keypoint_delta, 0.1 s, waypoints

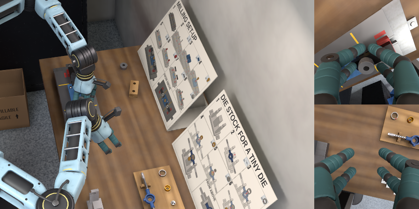R -35 1352 973, 37 90 21, 50 0 -87, 38, tips 19 -27 131, 19 27 131, -19 27 131, -19 -27 131. L -134 1443 1209, 0 100 0, -28 0 -96, 3, tips 19 10 131, 19 -10 131, -19 -26 131, -19 26 131. Base. Camera 2387, 7 76 64, 100 -8 0

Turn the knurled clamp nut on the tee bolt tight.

R500499501497501503501502494t500500499i500500500m500501500r500500500 L494500519521500508481500490t500500500i500501500m500500500r500500500 B500500500
